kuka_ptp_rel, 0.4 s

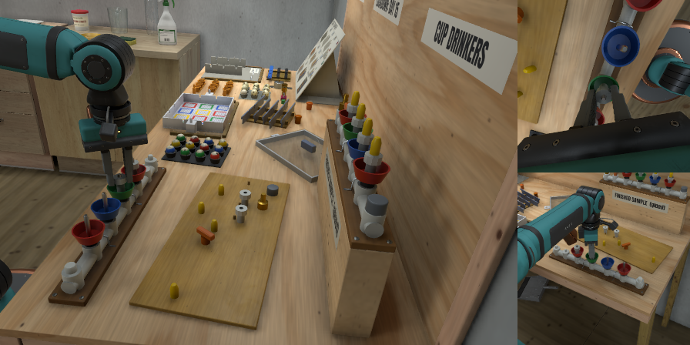R joints -5 -21 119 0 82 -117, 437 32 97, 0 0 -100, -85 -52 0, 24. Camera 729 -625 496, -3 88 -48, 100 6 6

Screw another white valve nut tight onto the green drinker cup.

PTP_REL {A1 0.12, A2 -0.06, A3 0.06, A4 0.04, A5 -0.11, A6 47.26}
GRIP(19.2)
